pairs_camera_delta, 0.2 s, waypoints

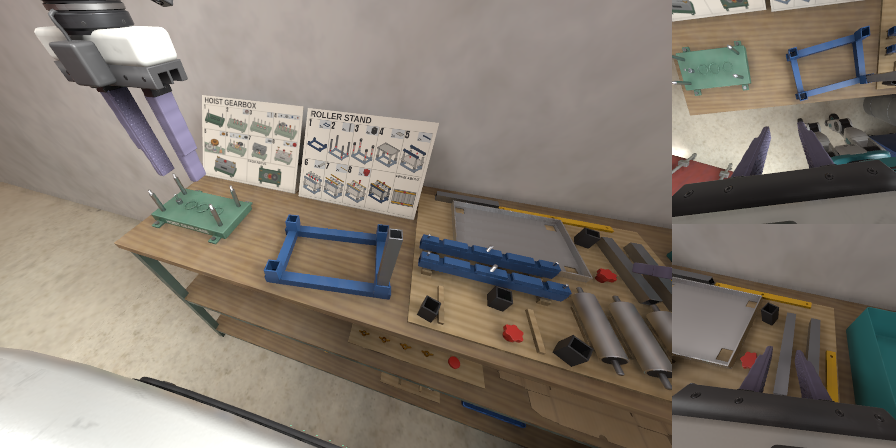R 751 110 529, 14 1 99, 98 16 -14, 42. L -245 -87 350, 0 70 71, 96 19 -19, 50. Base. Head 15 45. Camera 526, 0 -70 -71

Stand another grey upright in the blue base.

R: position x=+5 y=+2 z=+4 rotation rx=-0.4 ry=+1.5 rz=+0.9 | L: position x=+0 y=+0 z=+0
